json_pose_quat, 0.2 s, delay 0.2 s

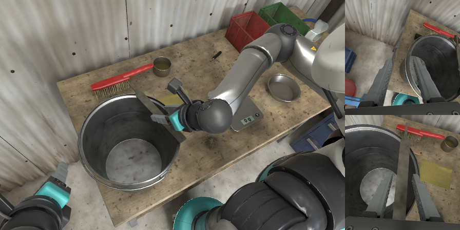R 356 157 1188, 62 14 -77, 22 -98 0, 39. L 272 447 1282, 63 -9 -77, 31 -88 36, 42. Camera 74 352 1758, 40 -33 -86, -49 -87 11
{"right": {"position": [0.356, 0.157, 1.188], "rotation": [0.036, -0.936, -0.103, -0.334], "gripper": 0.039}, "left": {"position": [0.272, 0.447, 1.282], "rotation": [0.120, 0.917, 0.213, 0.316], "gripper": 0.042}}

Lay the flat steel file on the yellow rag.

{"right": {"position": [0.364, 0.159, 1.173], "rotation": [0.037, -0.936, -0.103, -0.334]}}
